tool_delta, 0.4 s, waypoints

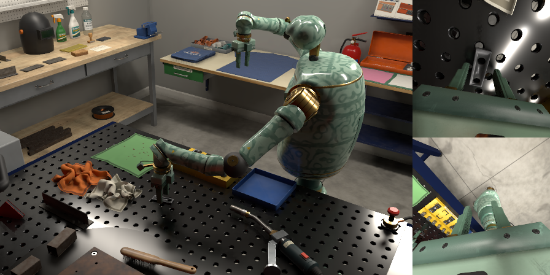R 183 661 2016, 0 100 1, 82 0 57, 42. L -162 1002 1399, -1 100 2, 32 -1 95, 50. Base. Camera 1026, 0 47 88, 100 -1 0

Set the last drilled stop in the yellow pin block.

R499500500 L500498504500498500497
